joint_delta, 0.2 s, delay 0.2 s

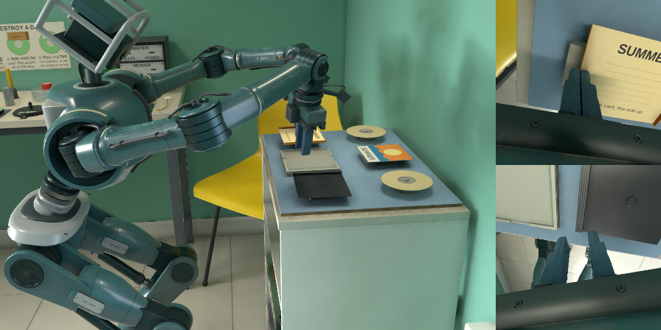R joints 108 28 -92 70 -66 96 -153, 534 -132 112, -5 20 -98, 29 -93 -21, 24. L joints 104 31 -94 67 -80 98 -142, 568 211 61, 0 0 -100, 3 -100 0, 0. Torso joints 165. Base. Camera 372 -1278 537, 2 93 -38, 100 -4 -4

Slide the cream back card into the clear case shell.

L491381513456503491563504 B500500500
